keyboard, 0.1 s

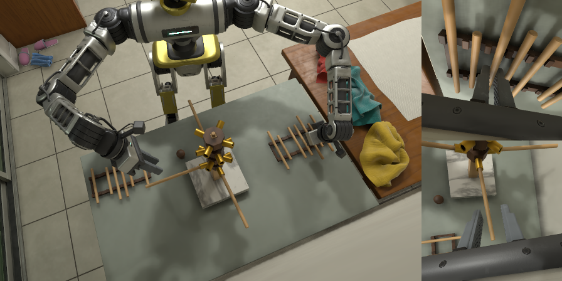R -180 715 254, 56 83 -8, 42 -37 -83, 30. L 342 981 459, -13 93 35, -93 1 -37, 9. Base. Camera 1005, -4 91 42, 100 4 0

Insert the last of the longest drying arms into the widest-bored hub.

L> a5 r10 s2 q3 l1 x9
